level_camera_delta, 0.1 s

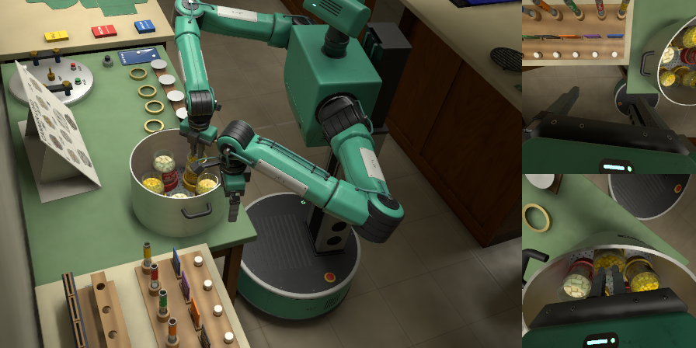R -60 1239 1284, 0 100 0, 92 0 -39, 13. L 43 1047 924, 0 100 0, -21 0 98, 110. Base. Camera 1392, 9 71 70, 99 -12 0

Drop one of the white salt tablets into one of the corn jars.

R499521500500500500498 L500500500 B500500500
